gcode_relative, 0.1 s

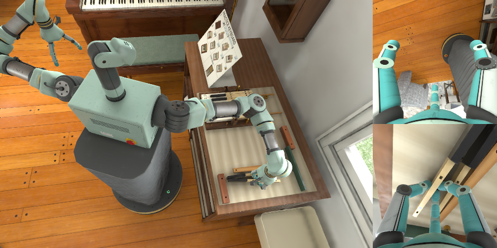R 16 -666 25, 0 0 -100, 97 26 0, 13, tips 0 -16 147, 11 8 145, -11 8 146. L 289 453 300, 0 0 -100, 64 -77 0, 142, tips 0 82 147, 71 -41 147, -71 -41 147. Base. Camera -339 -325 1082, 47 8 -88, 27 -96 5

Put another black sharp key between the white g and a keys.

T1 G91 G1 X0.0 Y0.0 Z0.0 A0.0 B0.0 C0.0 S5.4
T1 M100 (thumb) 0.0 5.0 -3.4
T1 M100 (index) -4.7 -2.5 -4.3
T1 M100 (middle) 4.2 -3.0 -3.7
T2 G91 G1 X0.2 Y-0.3 Z0.1
